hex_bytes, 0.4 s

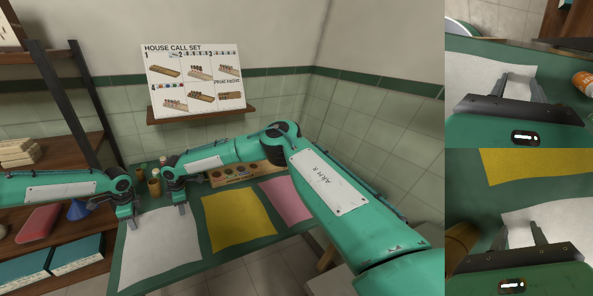R -171 588 470, 0 100 0, 33 0 -94, 50. L -338 587 405, 0 100 -1, -34 1 94, 50. Base. Head -15 32. Camera 1427, 0 53 85, 100 0 0

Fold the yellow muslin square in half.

7FD8118148008008008BC8067F781D8008008008C4800800800800800
